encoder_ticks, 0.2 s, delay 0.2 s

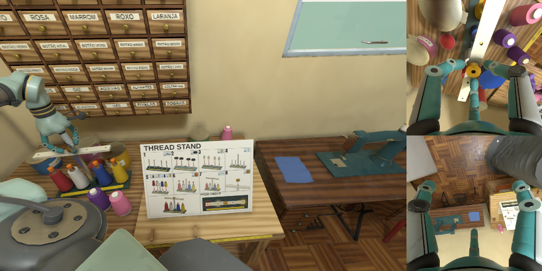R joints 154 56 -113 102 -111 150 76, 336 -337 1405, 0 0 -100, 0 100 0, 142, tips 0 -82 147, 71 41 147, -71 41 147. L joints 60 110 -74 81 -106 95 -147, 185 725 1090, 0 -2 -100, 1 -100 2, 42, tips 0 29 147, 25 -14 146, -25 -15 147. Torso joints 491. Base. Camera 93 50 1536, 63 43 -65, 57 -82 0
3802,2688,759,3212,787,3751,2912,142,0,-82,147,71,41,147,-71,41,147,2726,3304,1206,2973,843,3133,374,42,0,29,147,25,-14,146,-25,-15,147,491,0,0,2048

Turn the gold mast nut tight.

3801,2689,760,3213,787,3750,2913,142,0,-82,147,71,41,147,-71,41,147,2792,3297,1178,2973,794,3175,990,41,0,29,147,24,-15,146,-26,-15,147,492,0,0,2048
